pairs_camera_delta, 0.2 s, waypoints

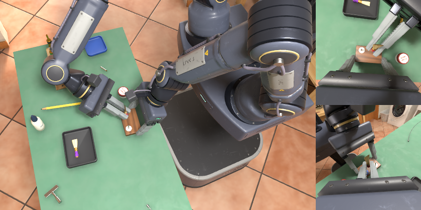R -97 23 877, 74 51 43, -32 84 -45, 9. L -64 42 913, -46 51 73, -29 -86 41, 79. Camera 855, 6 -45 -89

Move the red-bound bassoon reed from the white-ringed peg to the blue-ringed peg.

R: position x=-3 y=-9 z=+7 rotation rx=+0.1 ry=+0.0 rz=-0.1 grip=-3 | L: position x=+0 y=+1 z=+2 rotation rx=+0.0 ry=+0.1 rz=-0.1 grip=-10
